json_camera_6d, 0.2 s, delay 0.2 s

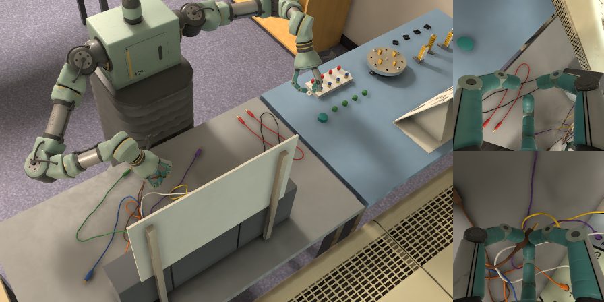R -221 88 1661, 42 43 80, 68 43 -59, 9, tips 0 -15 132, 9 4 131, -11 7 132. L 308 -215 1731, 21 91 36, 39 26 -89, 26, tips 0 21 133, 18 -10 133, -18 -11 133. Base. Camera 2317, 3 -61 -79
{"right": {"position": [-0.221, 0.088, 1.661], "rotation": [0.598, -0.794, 0.112, 0.680, 0.429, -0.595], "gripper": 0.009, "thumb": [0.000, -0.015, 0.132], "index": [0.009, 0.004, 0.131], "middle": [-0.011, 0.007, 0.132]}, "left": {"position": [0.308, -0.215, 1.731], "rotation": [0.896, -0.329, 0.297, 0.388, 0.256, -0.885], "gripper": 0.026, "thumb": [0.000, 0.021, 0.133], "index": [0.018, -0.010, 0.133], "middle": [-0.018, -0.011, 0.133]}, "base": [0.000, 0.000, 0.000]}

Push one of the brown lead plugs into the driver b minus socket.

{"right": {"position": [-0.227, 0.122, 1.615], "rotation": [0.806, -0.592, 0.010, 0.413, 0.550, -0.726], "gripper": 0.000, "thumb": [0.000, -0.009, 0.128], "index": [0.009, 0.004, 0.132], "middle": [-0.005, -0.002, 0.125]}, "left": {"position": [0.308, -0.215, 1.731], "rotation": [0.896, -0.329, 0.298, 0.388, 0.256, -0.885], "gripper": 0.026, "thumb": [0.000, 0.021, 0.132], "index": [0.018, -0.010, 0.133], "middle": [-0.018, -0.011, 0.133]}, "base": [0.000, 0.000, 0.000]}
